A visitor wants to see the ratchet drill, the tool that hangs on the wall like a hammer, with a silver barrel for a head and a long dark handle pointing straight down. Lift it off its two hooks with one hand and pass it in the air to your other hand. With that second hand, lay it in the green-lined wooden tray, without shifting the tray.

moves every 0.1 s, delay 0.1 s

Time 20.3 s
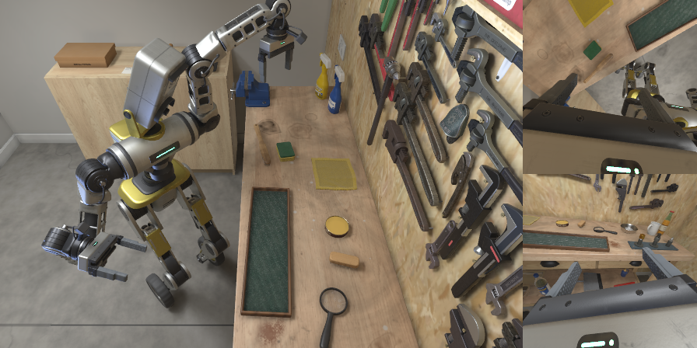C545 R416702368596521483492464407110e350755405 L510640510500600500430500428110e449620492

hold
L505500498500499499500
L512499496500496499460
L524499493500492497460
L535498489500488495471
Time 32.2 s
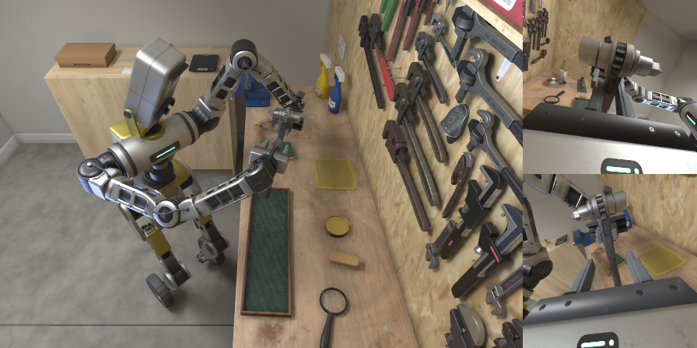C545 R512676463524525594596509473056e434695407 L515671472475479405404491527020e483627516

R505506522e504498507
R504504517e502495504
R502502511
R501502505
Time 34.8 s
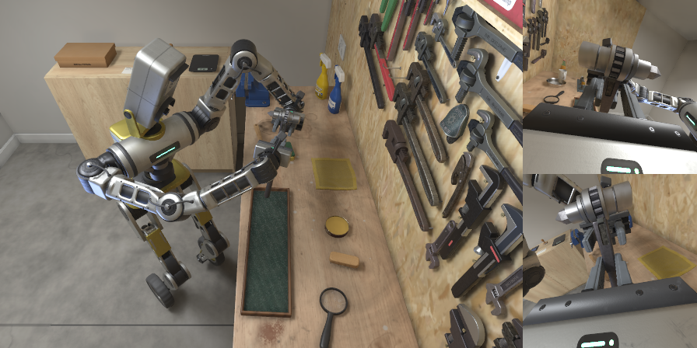C545 R515680473524526593596510472019e435693410 L515671472475479405404491527041e483627515

L500501504
L502502509e503502509
L504502517e504503517
R499497500 L505502523e504504522
R497500498499500500500 L506499527e502504526
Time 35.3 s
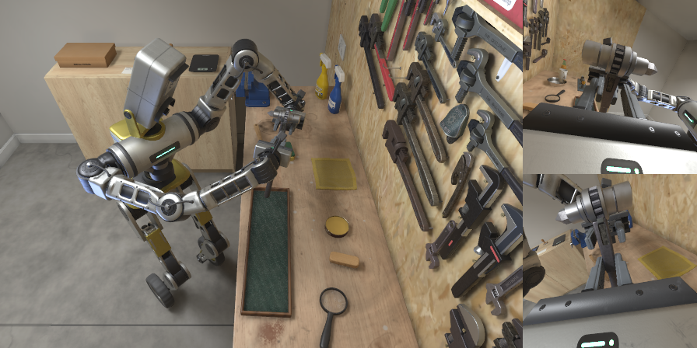C545 R515680473524526593596510472019e435693410 L517672477475479405404491527041e485628522

R495505495495499499500 L507495528e500503527
R491511490490499499500 L505494522e498502521
R488516486487498498500 L503495514e498502514
R487520483485498498500 L501497507e499501507
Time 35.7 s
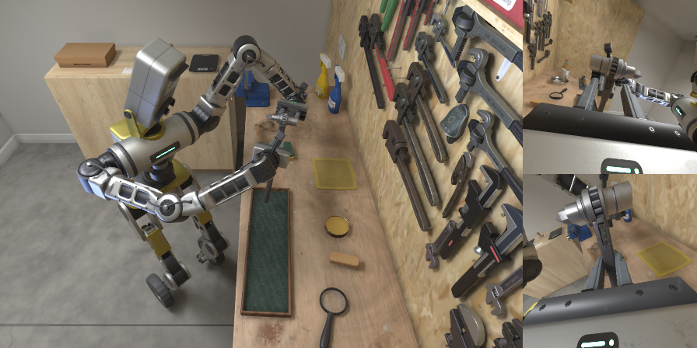C545 R513683471524535591596507473019e435692407 L520670487475479405404491527041e485629530

R488521482484498498500 Le500500503
R489522482483499499500
R490523481483499499500
R492523480483498498500
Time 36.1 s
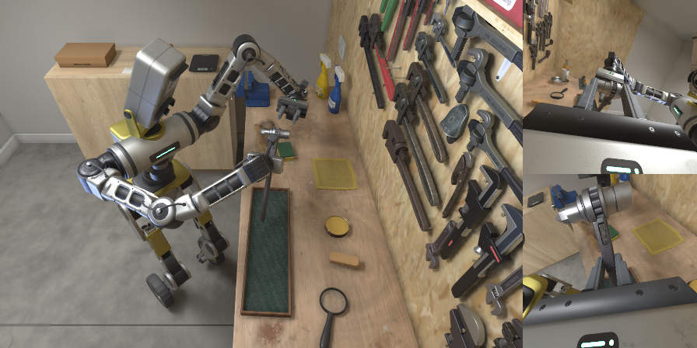C545 R508694463522557579597498475019e432691401 L520670489475480405404491527041e484629532

R494523479483498498500
R496524478483498498500
R497525477483498498500
R498525477484498498500
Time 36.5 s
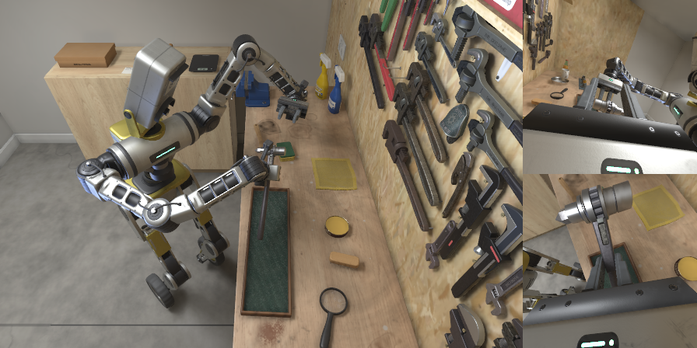C545 R505706454522576561597489479019e429689398 L520670489475479405404491527041e484629532

R500525476484499499500
R501525476483499499500
R503526476483498498500
R504525476484498498500
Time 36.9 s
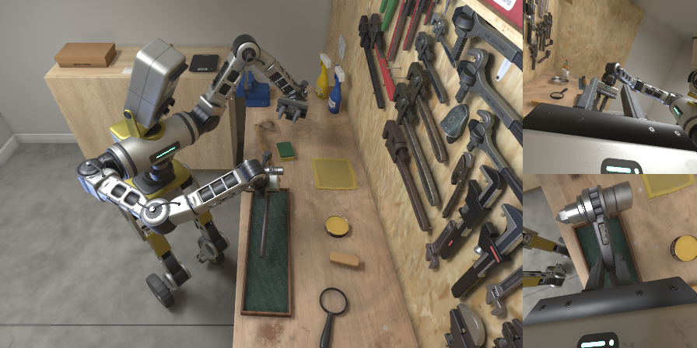C545 R506720443522591536597482487019e429687397 L520670489475479405404491527041e484629532

R505523477485499499500
R504515483488499499500
R502508490493499499500
R500501495497500499500
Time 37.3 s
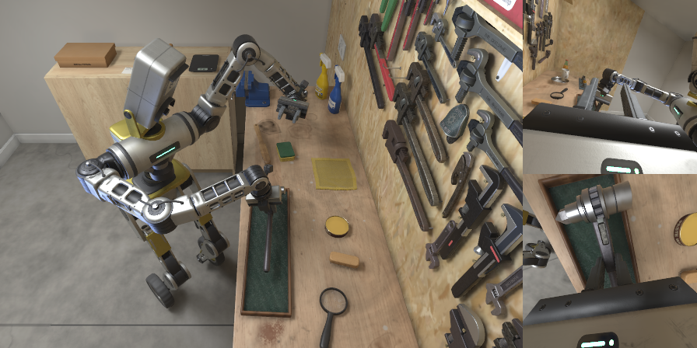C545 R508730435522596518597479493019e429688398 L520670489475479405404491527041e484629532

hold
hold
hold
hold
hold
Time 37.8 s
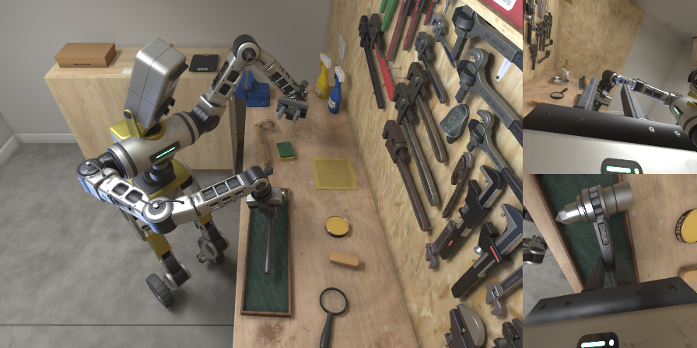C545 R508731434523596515597478494019e429688398 L520670489475479405404491527041e484629532

L498499501
hold
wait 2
R499499501
R499504501
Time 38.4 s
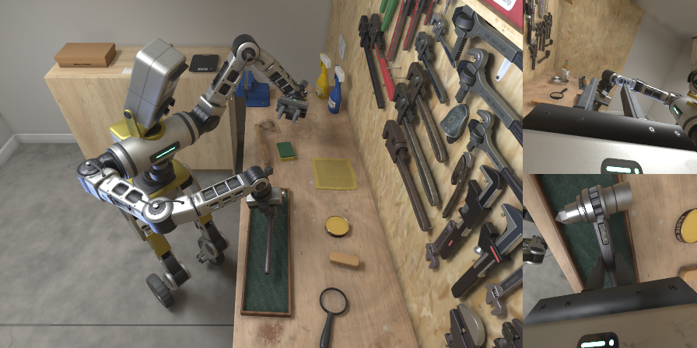C545 R508731433523596515597478494019e429688398 L520670489475479405404491527041e484629532

R499511500
R499515499501499500500
R498516500
R499513500
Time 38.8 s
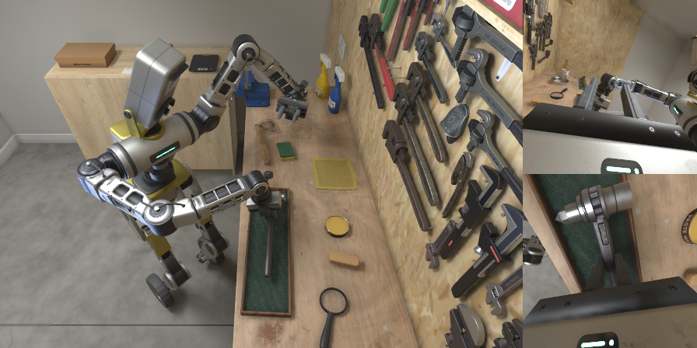C545 R508737433522596515597478494019e429691397 L520670489475479405404491527041e484629532

R499509500 L499499500
R499505500
R499502500
R499500501
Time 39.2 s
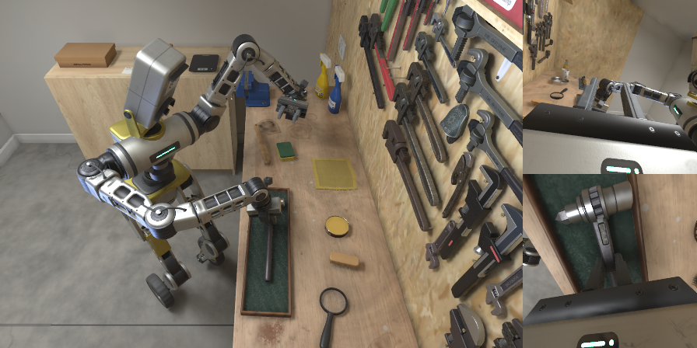C545 R508743433523596515597478494019e429694397 L520670489475480405404491527041e484629532

R499501501
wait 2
R499501501501500500508
hold
R499501501500500500510
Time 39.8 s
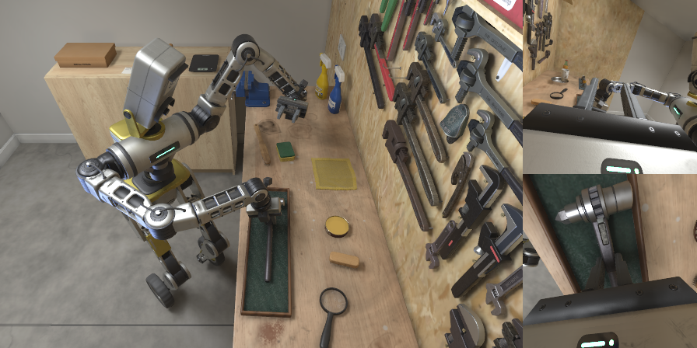C545 R508743433523596515597477494019e429694397 L519669489475479405404491527041e484629532

R499501501500500501503
R499500500500500501503
R498501500
hold
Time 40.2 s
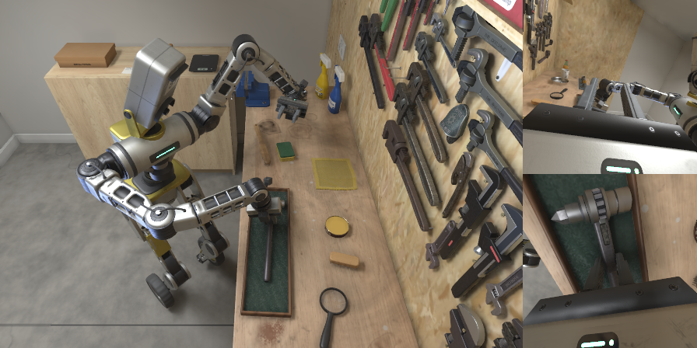C545 R508743434523596516597478494033e429694397 L519669489475479405404491527041e484629532

hold
R500498499
R499494498
R497487497
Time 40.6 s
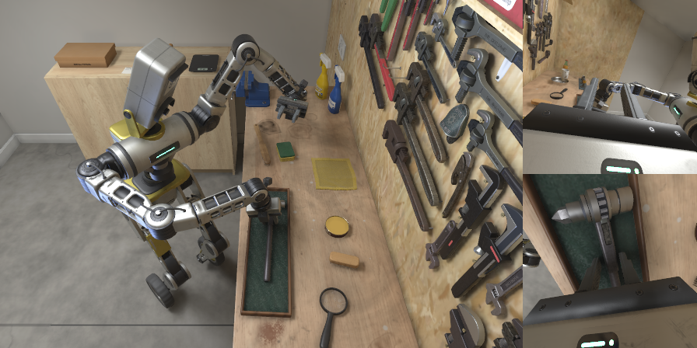C545 R507743434523596516597478494033e429694397 L519669489475479405404491527041e484629532

R495479497
R495470496
R494463496
R494460497500500500540
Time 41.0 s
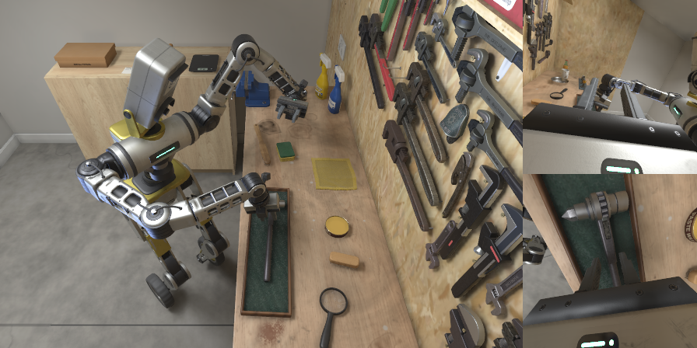C545 R506734432523596516597478494033e427690395 L519669489475479405404491527041e484629532

R495459497500500500540
R496465496500500500540
R497476497500500500540
R498487499500500500535
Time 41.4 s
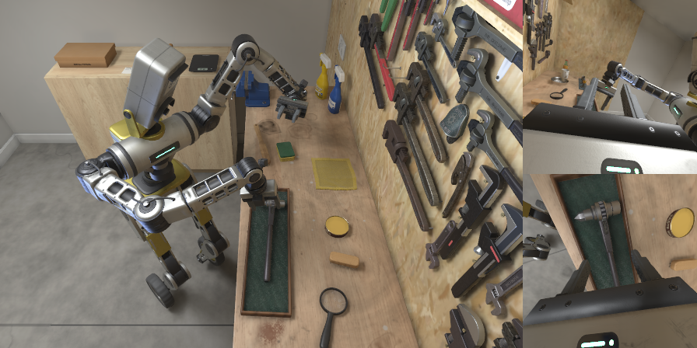C545 R503718431523596516597478494075e426681394 L519669489475479405404491527041e484629532

R499495500
hold
hold
R500500500
hold
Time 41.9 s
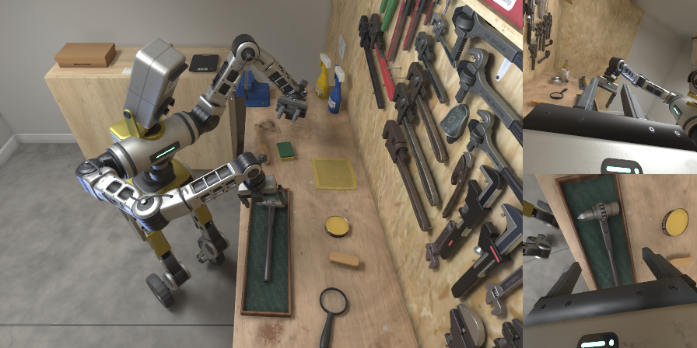C545 R503714430523596516597478494110e426679394 L519669489475479405404491527041e484629532

hold
hold
hold
R501501501
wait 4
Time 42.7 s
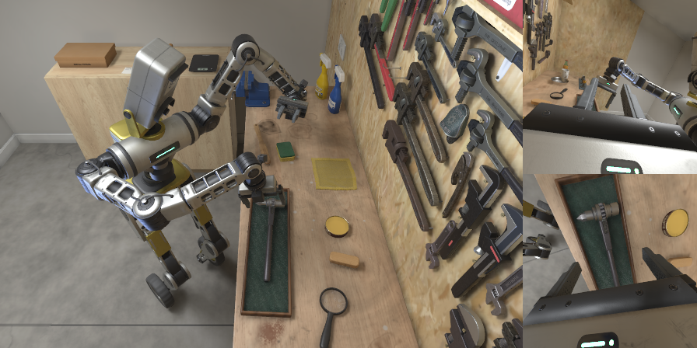C545 R503714431523596516597478494110e426679394 L519669489475479405404491527041e484629532

hold
hold
hold
hold
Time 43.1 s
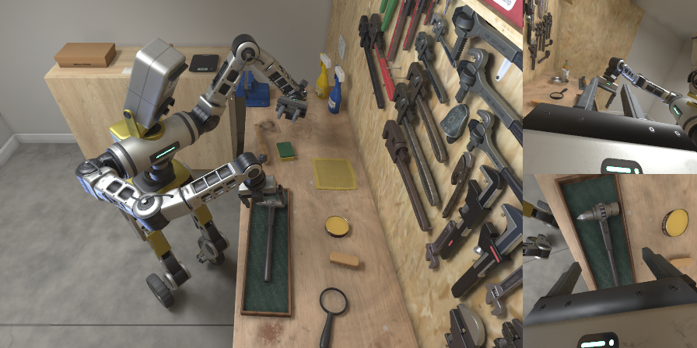C545 R503714431523596516597478494110e426679394 L519669489475479405404491527041e484629532

hold
hold
hold
hold
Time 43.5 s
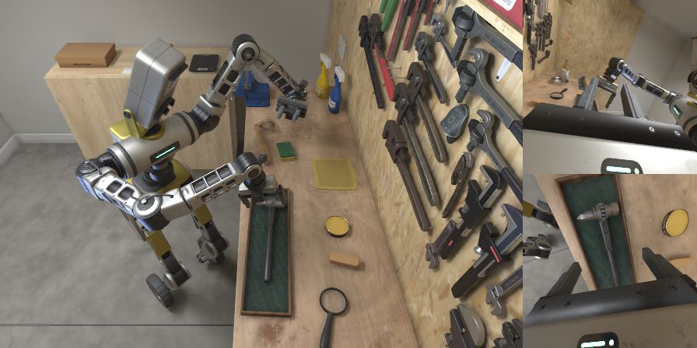C545 R503714431523596516597478494110e426679394 L519669489475479405404491527041e484629532

done
